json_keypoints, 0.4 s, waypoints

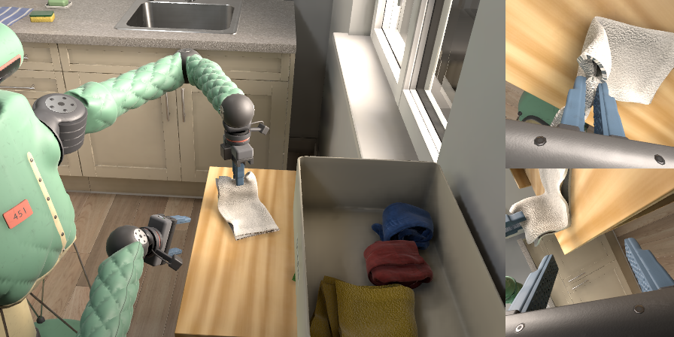R 457 140 61, 19 84 -51, -11 -49 -86, 74. L 532 371 95, 5 -5 -100, 63 -77 7, 10. Camera 897 -750 933, -23 79 -56, 96 29 3
{"right": {"points": [434.4, 38.7, 122.1, 462.8, 162.7, 101.8, 452.2, 116.4, 20.9]}, "left": {"points": [526.5, 377.9, 214.3, 541.5, 359.7, 95.7, 522.5, 383.0, 93.5]}}

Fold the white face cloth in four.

{"right": {"points": [434.2, 38.6, 122.3, 462.5, 162.7, 102.1, 452.1, 116.4, 21.2]}, "left": {"points": [559.0, 340.2, 213.8, 572.7, 323.6, 95.1, 556.5, 342.7, 93.2]}}
